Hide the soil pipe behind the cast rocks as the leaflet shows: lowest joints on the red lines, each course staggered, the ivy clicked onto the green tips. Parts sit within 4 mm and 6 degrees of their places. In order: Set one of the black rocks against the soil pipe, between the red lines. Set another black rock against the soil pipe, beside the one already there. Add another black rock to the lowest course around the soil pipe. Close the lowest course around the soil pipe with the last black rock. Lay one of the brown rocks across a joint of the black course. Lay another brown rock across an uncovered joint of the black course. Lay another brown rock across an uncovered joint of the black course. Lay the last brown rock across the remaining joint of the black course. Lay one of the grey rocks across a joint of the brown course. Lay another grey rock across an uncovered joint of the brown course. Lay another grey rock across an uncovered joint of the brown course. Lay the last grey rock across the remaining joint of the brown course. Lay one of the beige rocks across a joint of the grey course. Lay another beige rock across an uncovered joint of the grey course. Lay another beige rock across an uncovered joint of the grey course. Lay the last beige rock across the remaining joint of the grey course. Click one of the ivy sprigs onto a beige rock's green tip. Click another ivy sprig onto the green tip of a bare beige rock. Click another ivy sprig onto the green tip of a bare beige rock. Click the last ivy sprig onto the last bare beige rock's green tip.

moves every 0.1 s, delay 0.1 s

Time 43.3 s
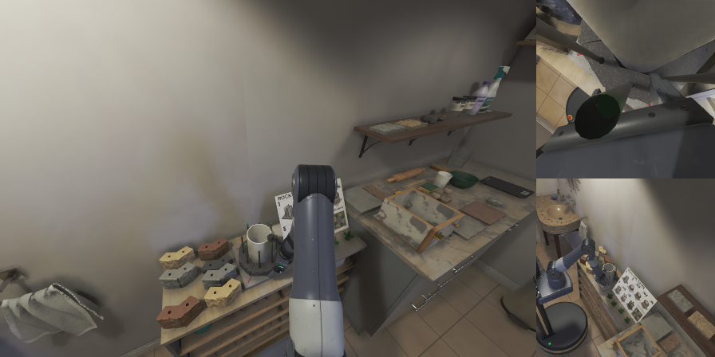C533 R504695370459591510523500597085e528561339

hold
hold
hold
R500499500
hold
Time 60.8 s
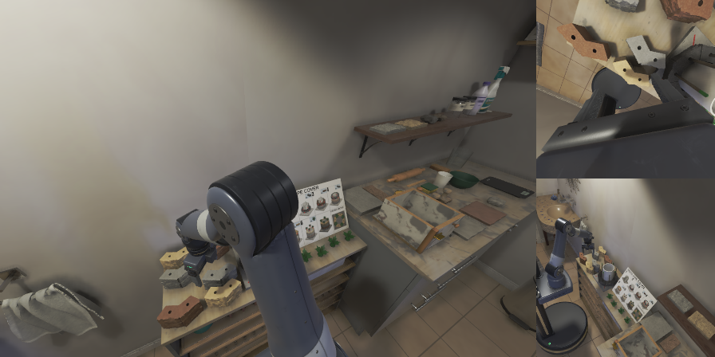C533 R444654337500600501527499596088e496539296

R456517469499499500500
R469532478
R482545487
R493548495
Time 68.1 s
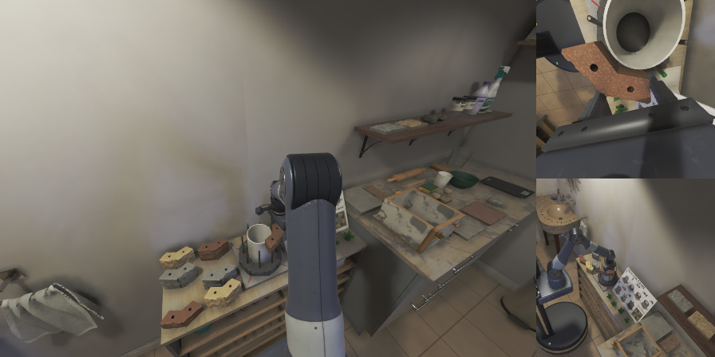C533 R511657384500600500451500587077e519544318

R501518498499500501500
R501520498497500505500
R501522499494499509500
R502522498493498512500
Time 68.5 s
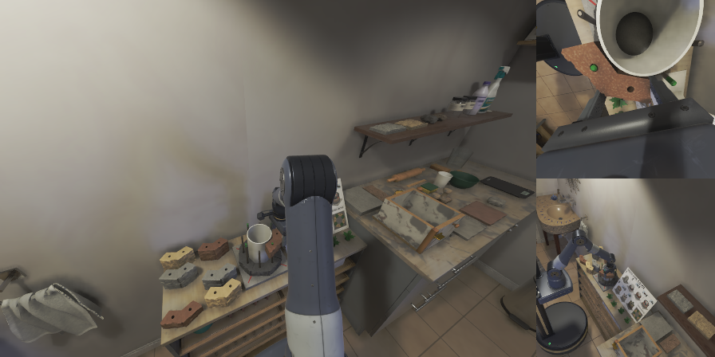C533 R512666384495600498451500587077e520548323

R502523498493497512500
R502524498493497512500
R502524498493498511500
R502523497495498507500
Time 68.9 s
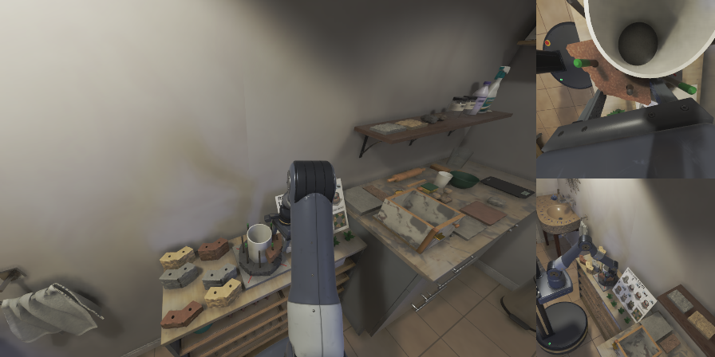C533 R511676384477596487449500586077e524556333

R502521498
R502517498
R502514498
R502509498
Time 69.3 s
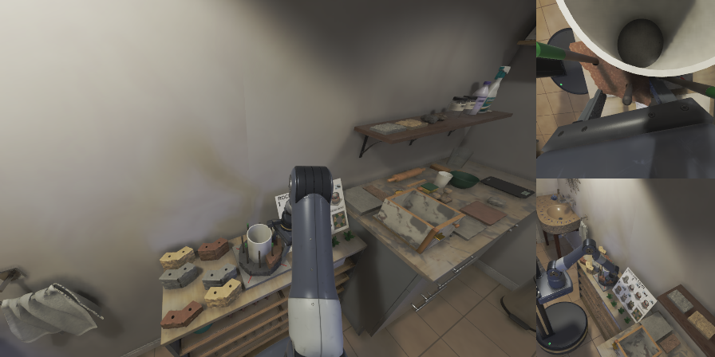C533 R512686384474595484448500586076e526563340

R502505498
R502502498
hold
hold
R501500498500499500514
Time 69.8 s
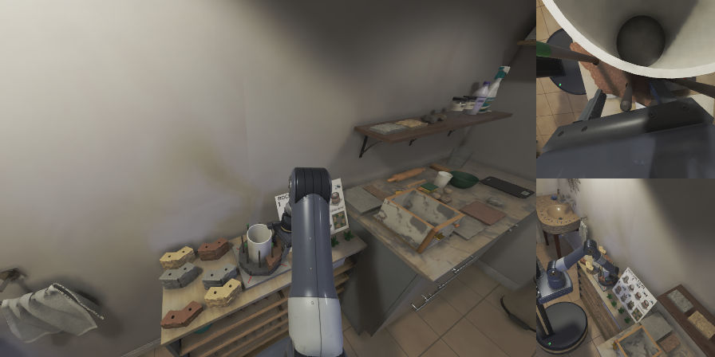C533 R512688384474595484448500586076e526565342

R500499499500500500512
hold
hold
hold
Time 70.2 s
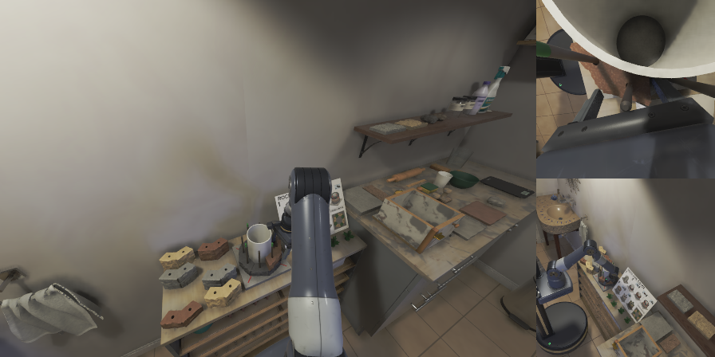C533 R511688384474595484448500586088e526565342

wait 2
R500490499
R500479499
R500463499
R500450499
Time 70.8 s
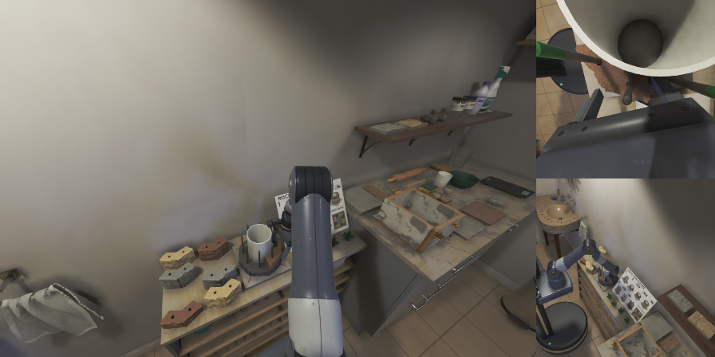C533 R511683384474595484448500585088e526562339

R501444499
R501446499
R500457499
R499474498500500500500
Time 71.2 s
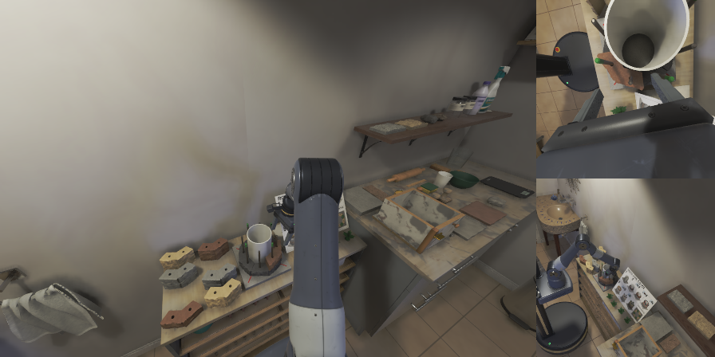C533 R512660384474595484448500586088e526551327

R494487496500502500500
R487496491501505499500
R475500483502510497500
R464500475502514495500
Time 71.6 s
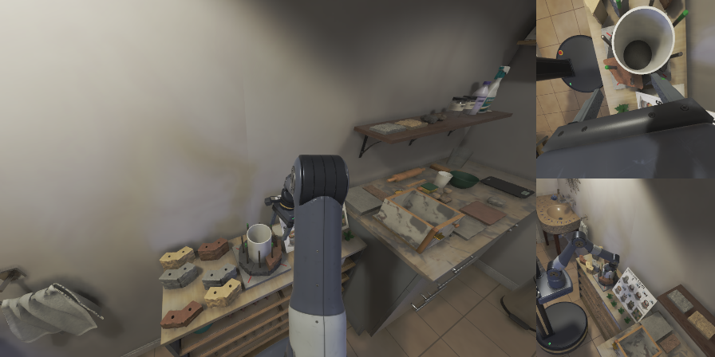C533 R509653382474596486451500587088e524547322

R455500468502517494500
R451500466502518494500
R449500464502518494500
R451500465502518494500
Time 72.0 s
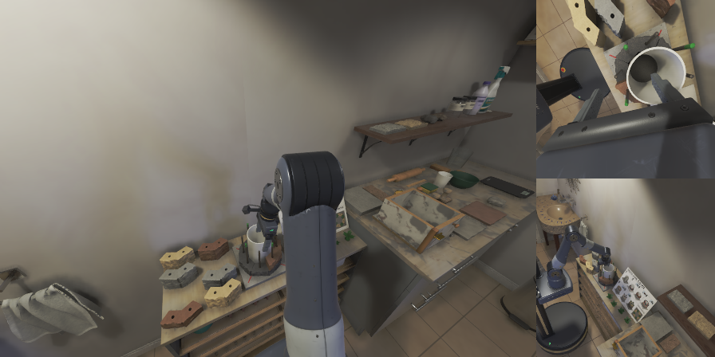C533 R490654370481598494474500597088e515540310

R451499465501518494500
R449499464500518494500
R451501464499518494500
R452504464499518495500
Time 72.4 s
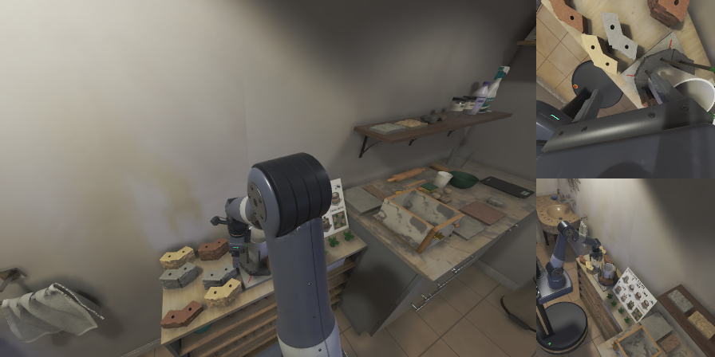C533 R468654354490600501501499600088e506538300

R452512465499516496500
R453521467498512496500
R456531469498508497500
R458539471499505499500
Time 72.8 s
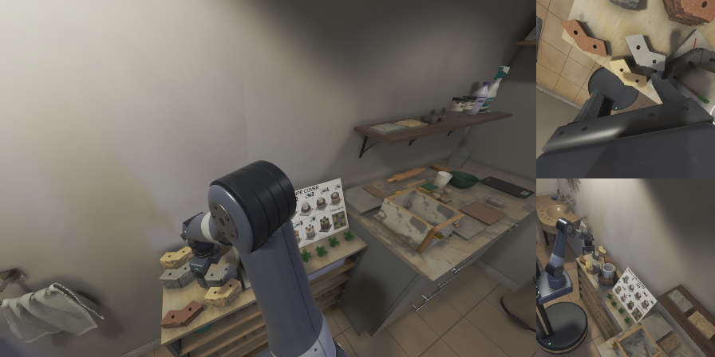C533 R446659339499600501524499597088e493541298

R464545475
R469549478
R477549484
R487543492
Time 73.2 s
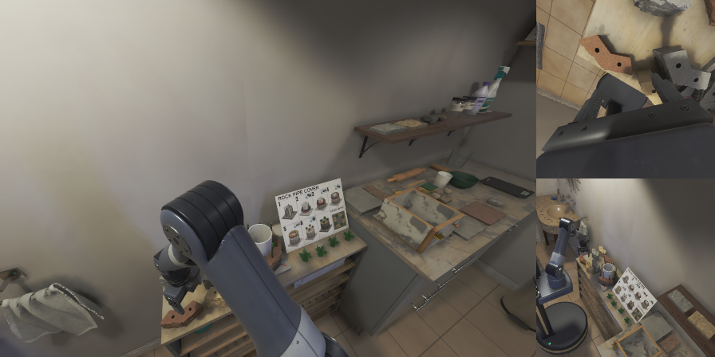C533 R430678327501600500528499596088e474552301

R495532497
R499518499
R501508500
R501503500
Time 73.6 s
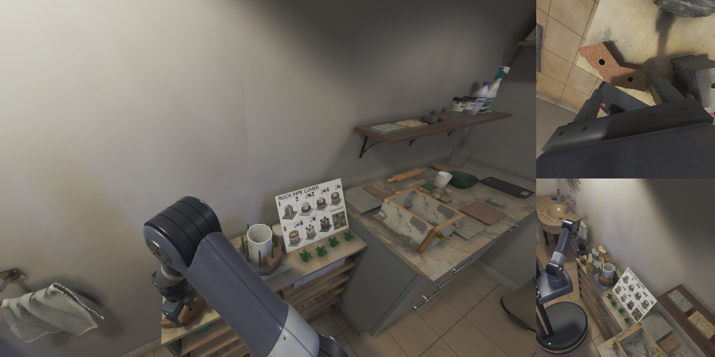C533 R426693324501600500528500596088e465561304

hold
hold
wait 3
R503499501
hold
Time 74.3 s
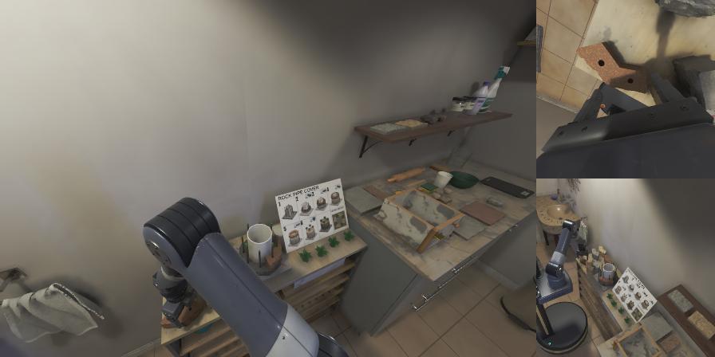C533 R426693324500600500528500596088e464561304

hold
hold
R501504500
R501508500
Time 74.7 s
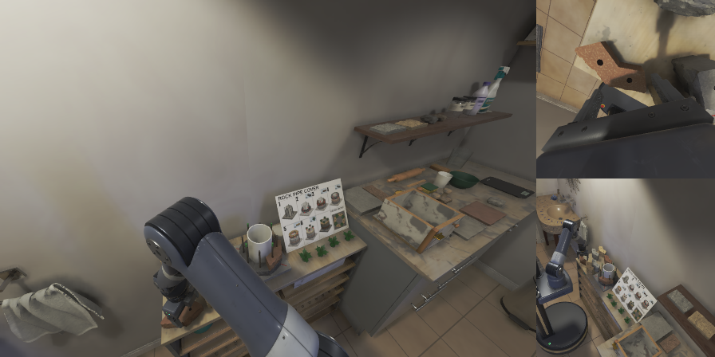C533 R426693325500600500528500596088e465561304

R501511500
R501511500
R501510500
R501509500
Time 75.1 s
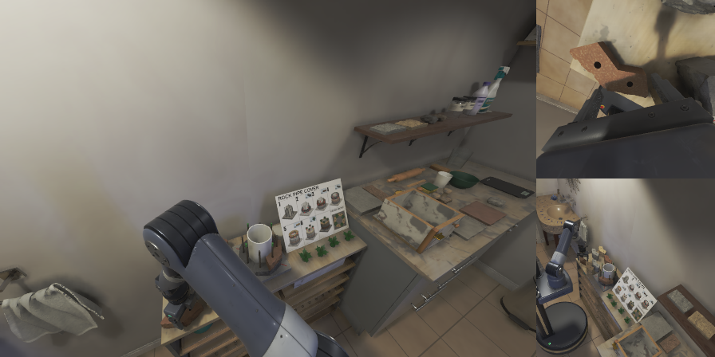C533 R426698325500600500528500596088e462564306

hold
hold
hold
R501500500500500500472
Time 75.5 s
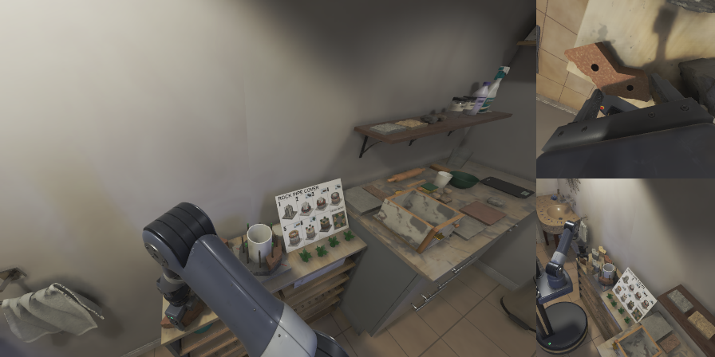C533 R426701325500600500528500596088e461566306

hold
hold
hold
hold
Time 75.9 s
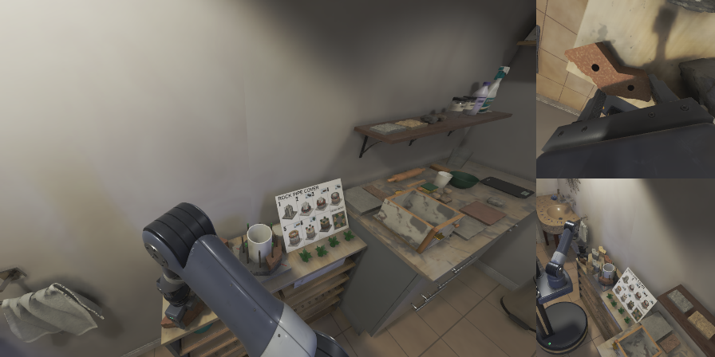C533 R426701325500600500528500596078e461566306

hold
R501494500
R501485500
R501469500
R501452499
R501441499
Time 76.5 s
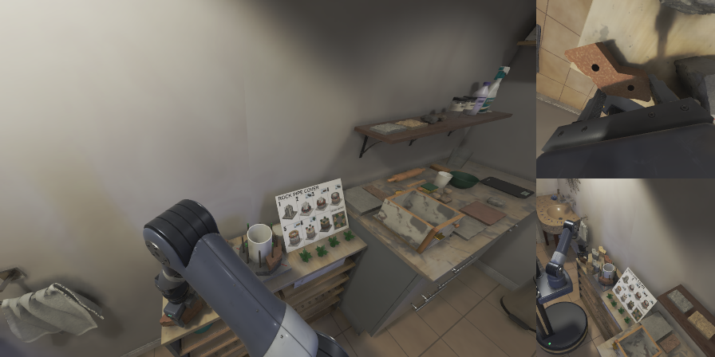C533 R427694325501600500528500596078e464562305

R501437500
R505438505500495501500
R511438513500488501500
R520445523500479500500
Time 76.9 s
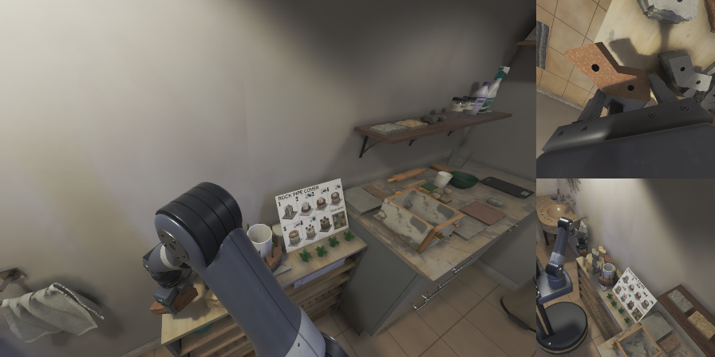C533 R427668326500600500525500597078e479547297

R529454534500470500500
R535469543500465500500
R539483548501461500500
R541493550501459500500
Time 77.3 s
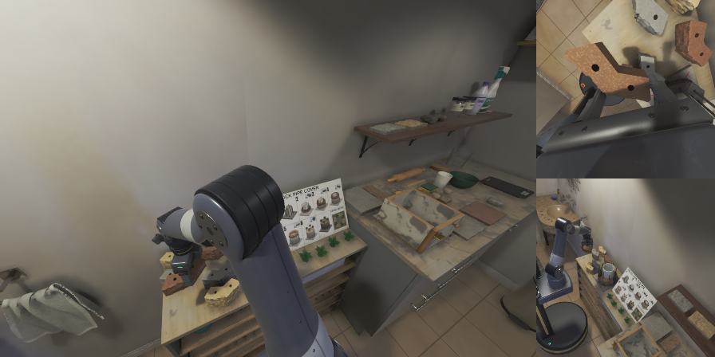C533 R438649339500600500483500599078e493540297

R541497550500460499500
R542498552500459499500
R541499551501460500500
R541499550501460500500
